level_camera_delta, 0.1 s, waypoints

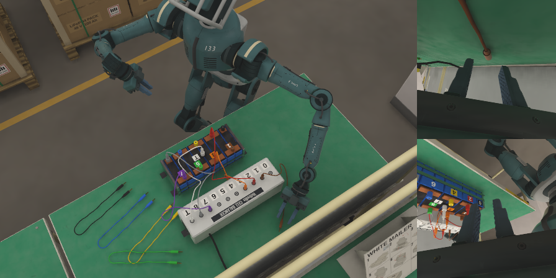R -308 1333 940, 53 85 -2, 4 0 100, 20. L 247 1582 456, -44 58 -69, 84 0 -54, 39. Base. Camera 1617, -4 88 47, 100 4 0

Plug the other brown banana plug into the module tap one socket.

R500500500 L495508494500506500499 B500500500
